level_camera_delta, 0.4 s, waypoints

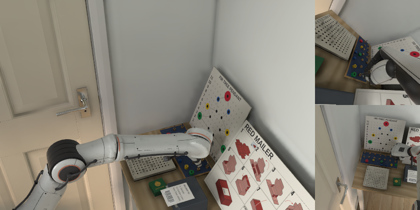R 137 1108 1073, 24 97 10, -11 -8 99, 0, tips 21 55 176, 23 77 178, 9 62 95, -14 58 85, -30 57 76. Base. Camera 1169, -1 61 79, 100 2 0

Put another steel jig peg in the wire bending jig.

R430491519500485500500t501506498i501495498m500501497r499502498l500501498 B500500500
